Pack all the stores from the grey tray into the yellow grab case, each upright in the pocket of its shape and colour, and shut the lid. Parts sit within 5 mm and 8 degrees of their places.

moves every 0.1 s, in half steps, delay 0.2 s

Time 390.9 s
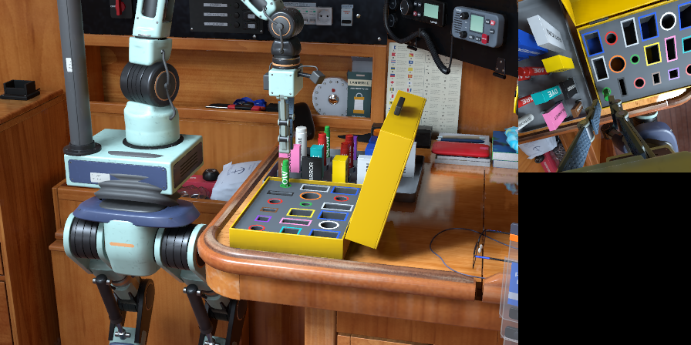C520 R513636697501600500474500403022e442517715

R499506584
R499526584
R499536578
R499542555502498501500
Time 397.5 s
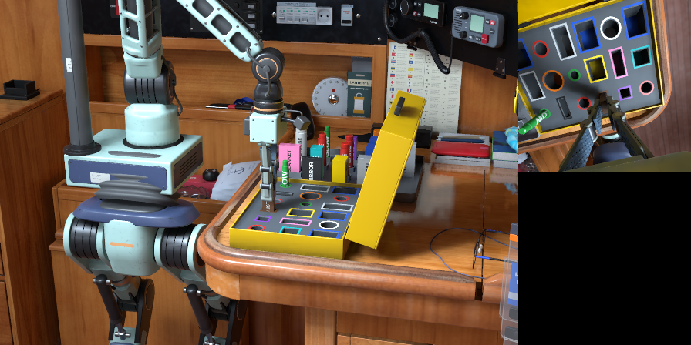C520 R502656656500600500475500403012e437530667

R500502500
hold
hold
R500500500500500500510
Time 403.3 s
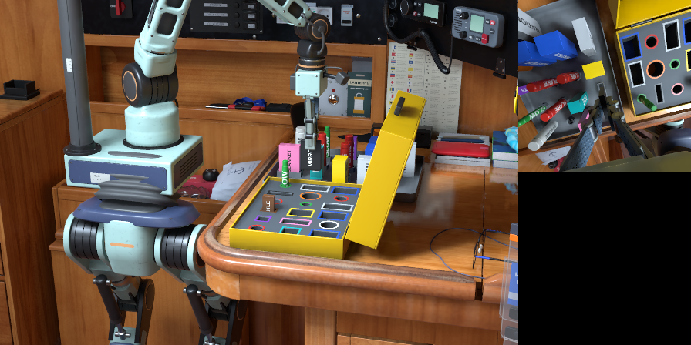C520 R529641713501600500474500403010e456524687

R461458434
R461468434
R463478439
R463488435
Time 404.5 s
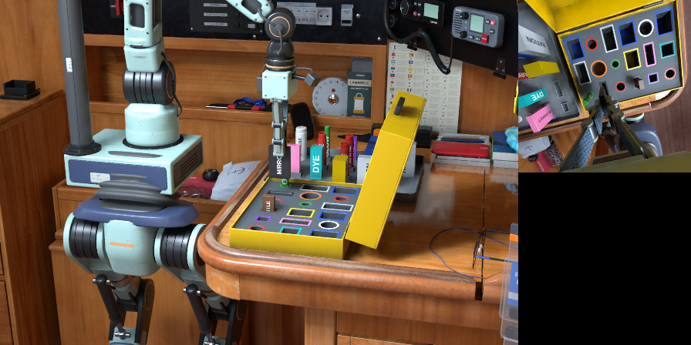C520 R509641681500600500474500403010e438521688

hold
hold
hold
hold
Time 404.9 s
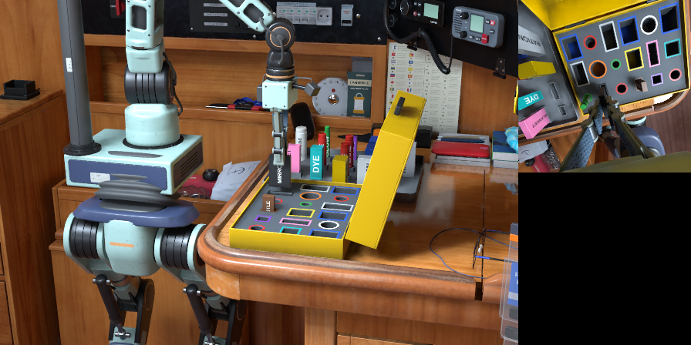C520 R510643681500600500474500403010e439521686

R500504500
R501508498
R501516498
R498524499
R500530500
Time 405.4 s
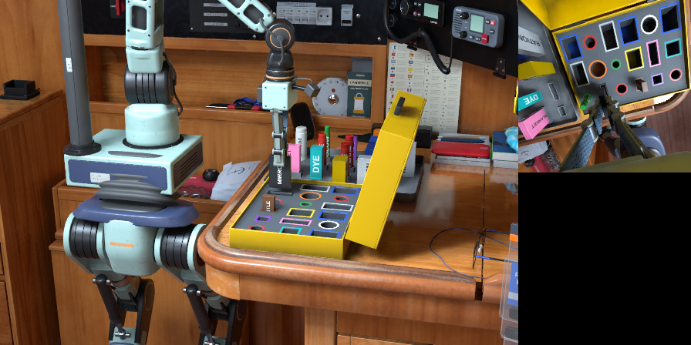C520 R510645681500600500474500403010e440522684

R500532500
R500534500
R500532500
R500524500
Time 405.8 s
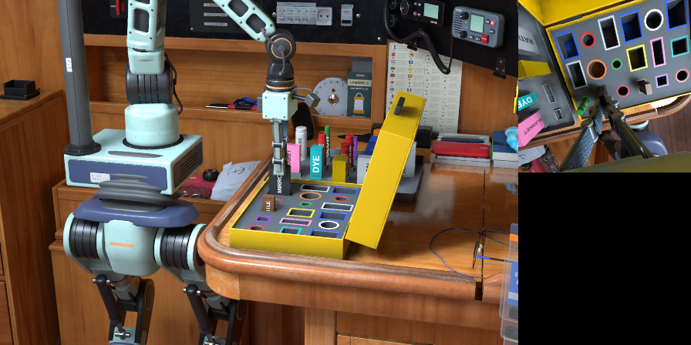C520 R509652681500600500474500403010e443524679

R500516500
R500508500
hold
hold
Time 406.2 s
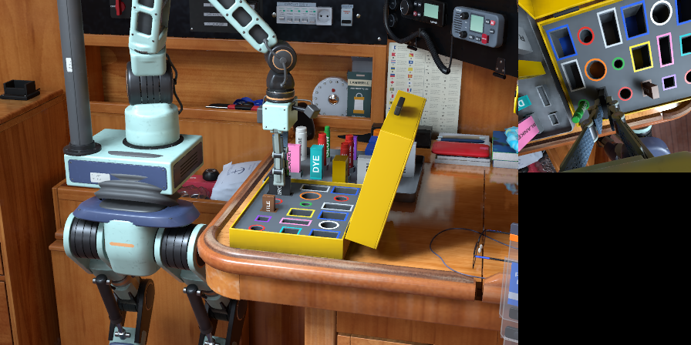C520 R509656681500600500474500403010e446526677

R500500500500500500510
R500500500500500500505
hold
hold
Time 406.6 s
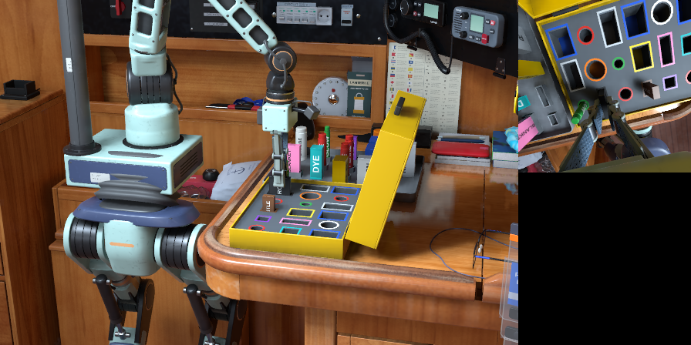C520 R509656681500600500474500403019e446526677

R500496500
R500476500
R502454501
R506434514
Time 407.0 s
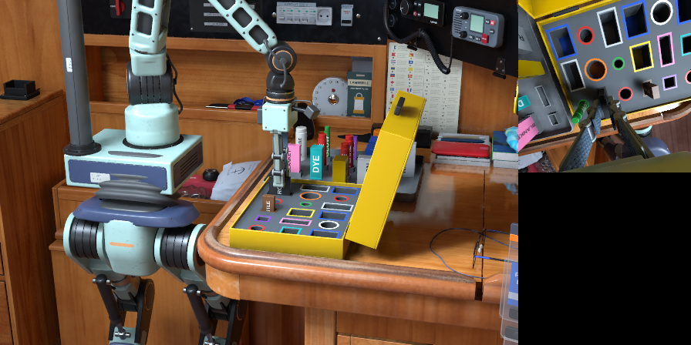C520 R510654681500600500474500403015e444525678

R513426533500500500518
R523434554
R528454570
R533474581
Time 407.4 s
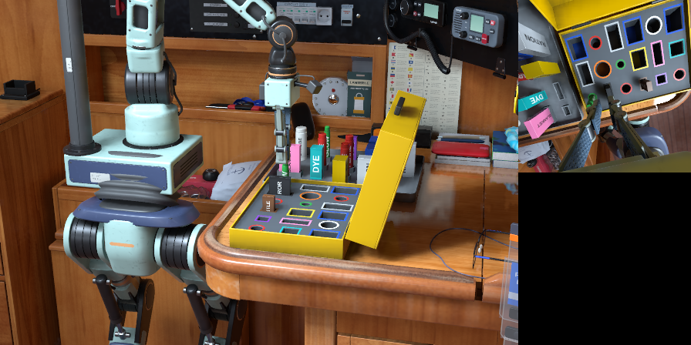C520 R513638689501600499474500404032e439520690

R535484587
R535492587
R537496587
R537498587
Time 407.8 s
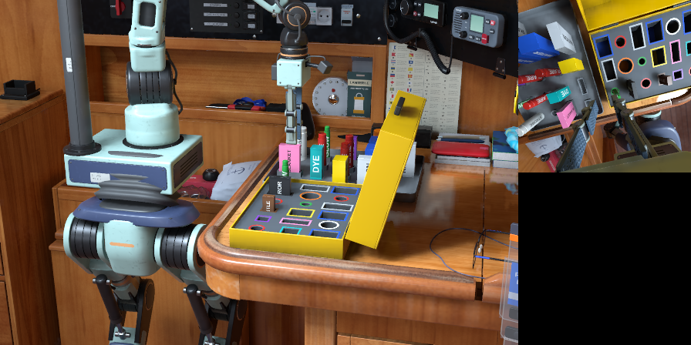C520 R520635705500600499474499403033e446520693

R538498586
R537496587
R537496587
R537498587
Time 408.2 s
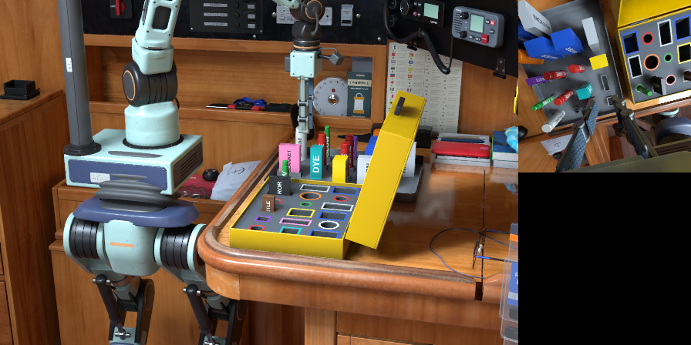C520 R528635724500600500474500404033e458523692

R536502585
R533506581
R529512572
R518526545
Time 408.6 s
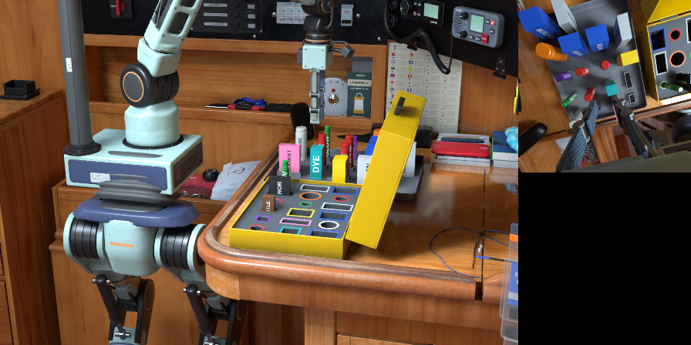C520 R536635743500600499474499404033e473529694

R507536517
R501530503
R500520500
R500510500
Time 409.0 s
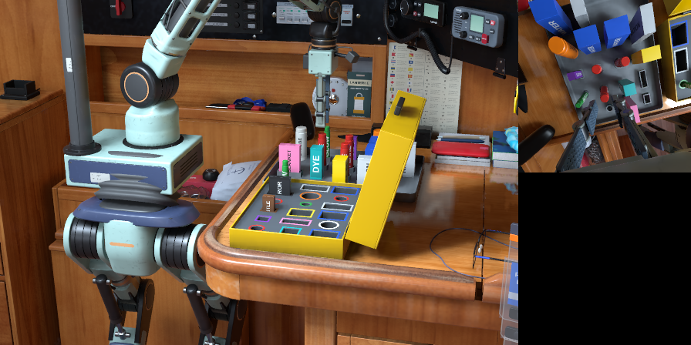C520 R539641749500600500474500403033e481533696

hold
hold
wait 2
R501514498
R504528497e512508504
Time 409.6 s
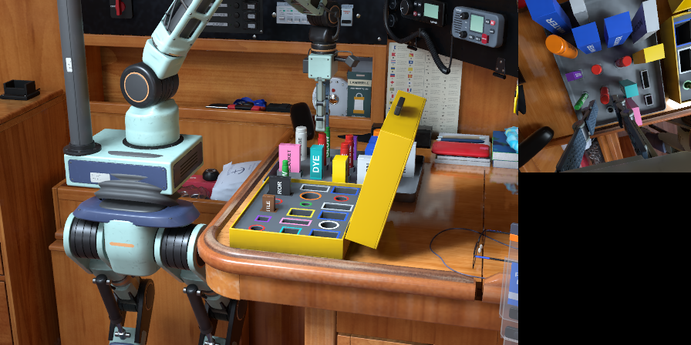C520 R539643749500600500474500403033e481533696

R503534499e513510504
R500530500e514510503
R500526500e513508502
R500522500
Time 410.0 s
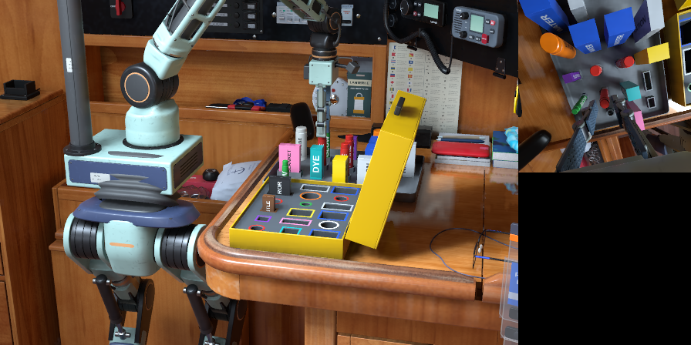C520 R539649749500600500474500403033e484535697

hold
R500502500
hold
R500500500500500500483
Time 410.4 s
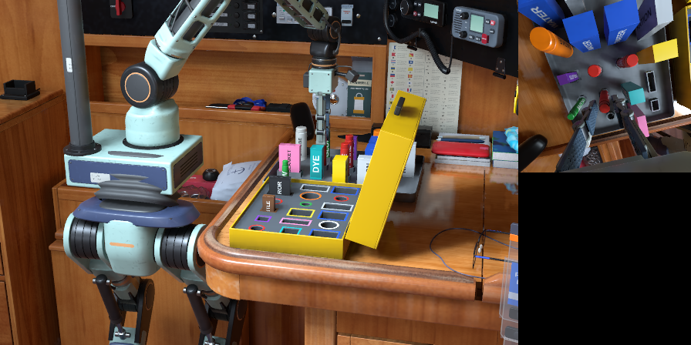C520 R539652749500600500474500403033e485536697

hold
hold
hold
hold
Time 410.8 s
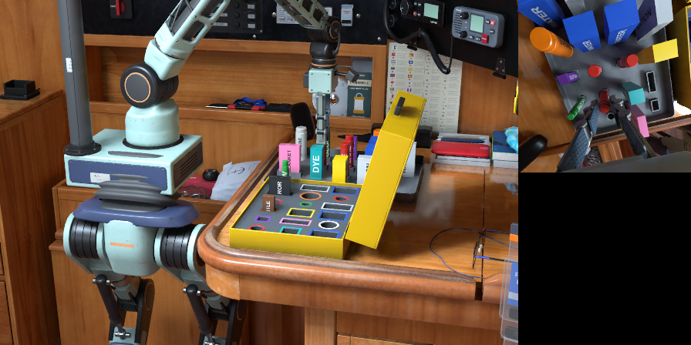C520 R539652749500600500474500403022e485536697

hold
R500488500
R500466500
R500440500
R499418497
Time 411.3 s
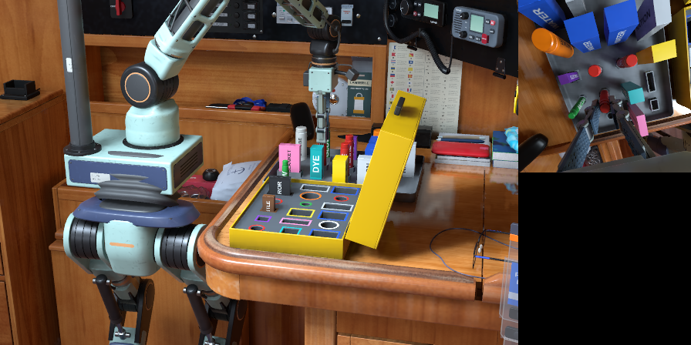C520 R539649749500600500474500403022e483535697

R499410484
R500416464
R500438437
R498470414
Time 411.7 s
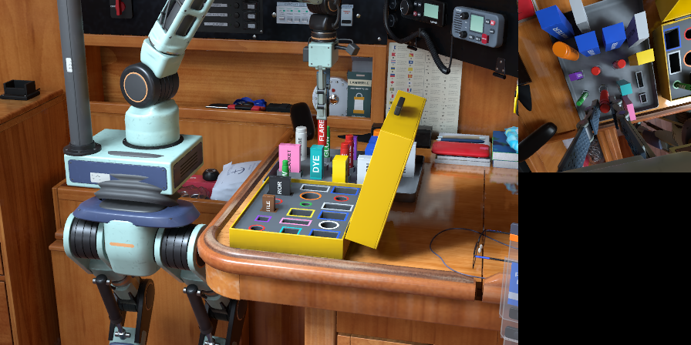C520 R539630745501600500474500403022e473529695

R492494403e455486478
R487504400e453486481
R477504402
R470504403
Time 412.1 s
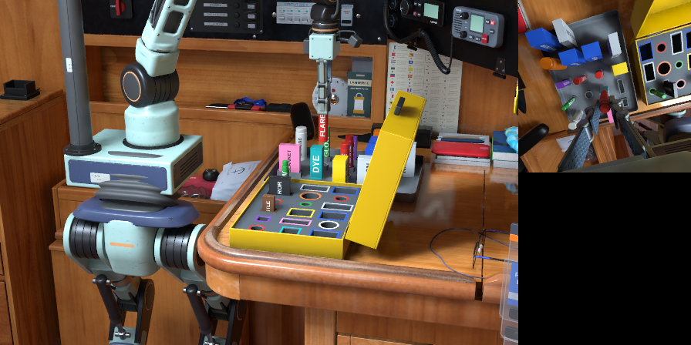C520 R537627725500600501474501403022e462525690

R466504405
R463504408
R460502409
R460502409
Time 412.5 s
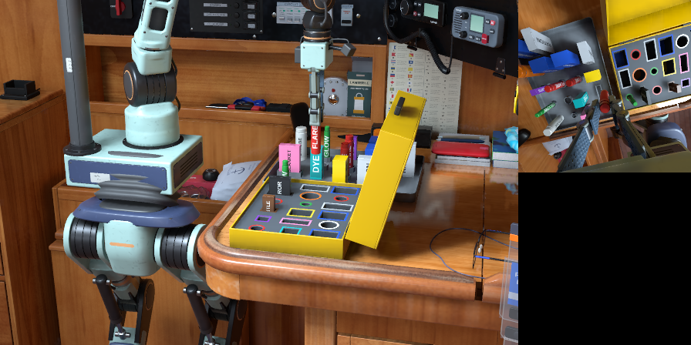C520 R529628701501600500474501403022e450522689

R458502408e462492508
R457502407e465494507
R457502407e470498501
R458502408499500502500e475500492
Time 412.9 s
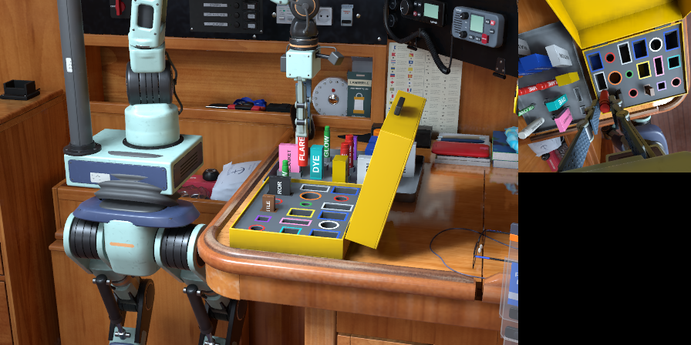C520 R519628681501600501474501403022e441521690

R458502408
R458500410
R458500410
R458502408
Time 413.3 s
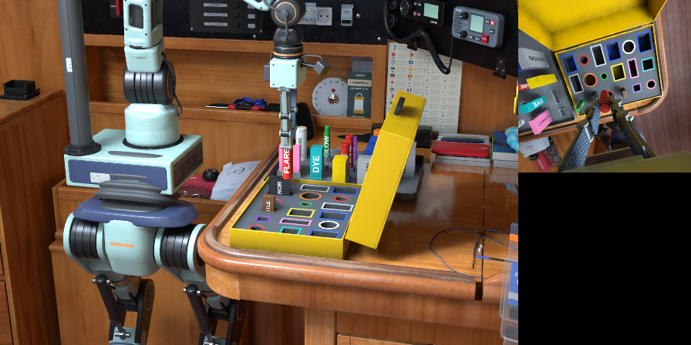C520 R510628661500600501474501403022e435521686

R457504405
R458504408
R462508414
R464512420
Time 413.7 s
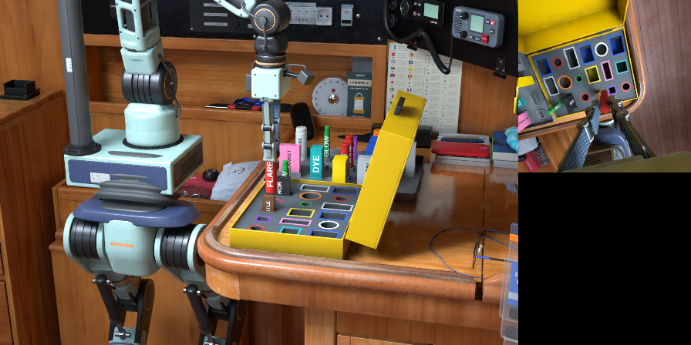C520 R501629641500600501474501403022e429524678

R475522443
R487534471
R497536492
R500528500
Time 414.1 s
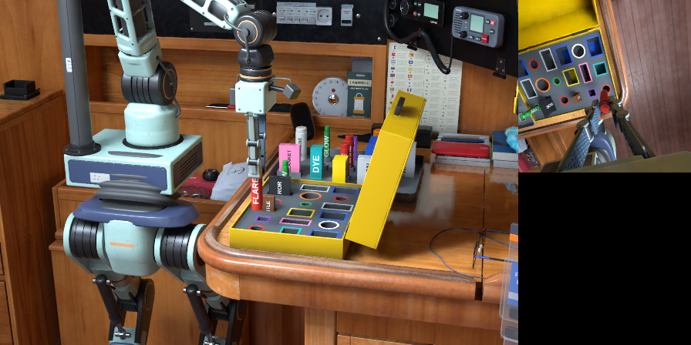C520 R496634631500600501474501403022e426528670

R499516502
hold
hold
hold
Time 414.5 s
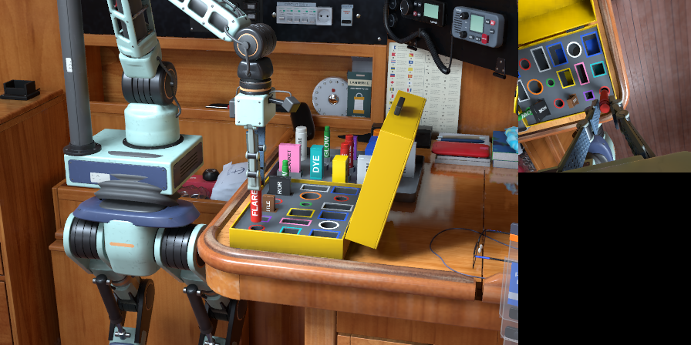C520 R496638631500600500474500403022e427529668

R503502499
R503508499
R501518498
R500524500
R500530500
R500534500
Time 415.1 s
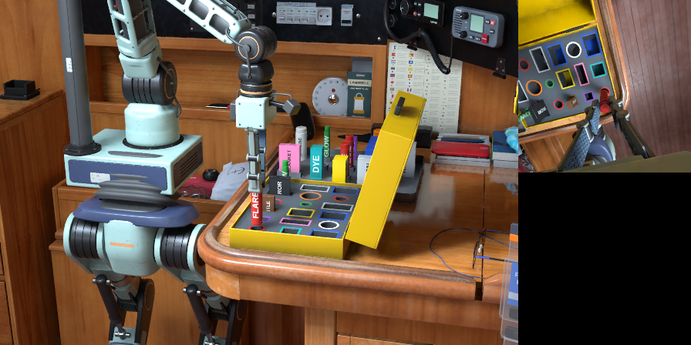C520 R496642630500600500474500403022e428531666

R500534500
R500534500
R498528499
R500518500
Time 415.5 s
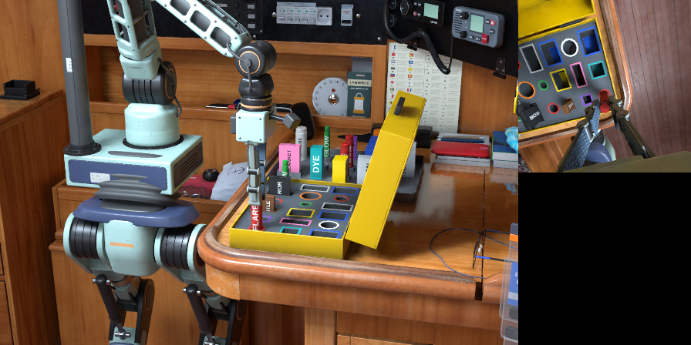C520 R496649630500600500474500403022e429533662

R500508500
hold
hold
R500502500500500500510
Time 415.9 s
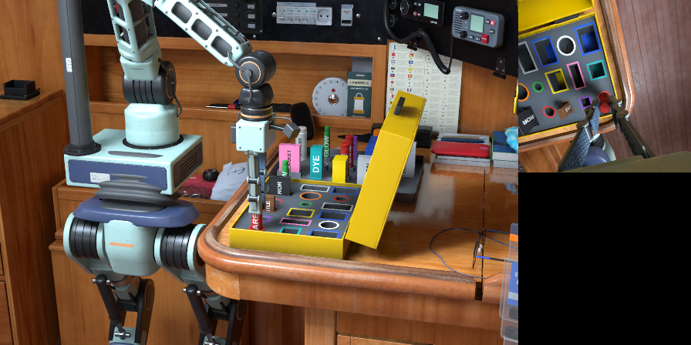C520 R496651630500600500474500403022e429534661

R500502500500500500505
hold
hold
R500488500
